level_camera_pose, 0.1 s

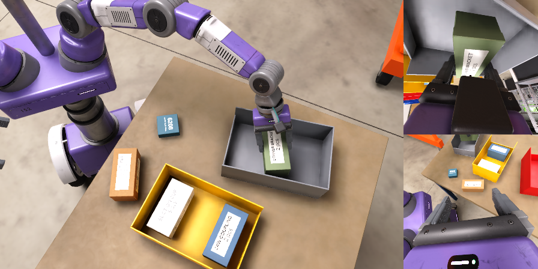R -457 611 279, 75 65 12, 20 -5 -98, 94. L 187 835 363, 21 88 -42, 97 -22 1, 69. Camera 946, -3 90 43, 100 3 0
R386653320575565512520495402094 L547709341521588458597478501069

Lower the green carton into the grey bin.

L547716341521588458597477501060
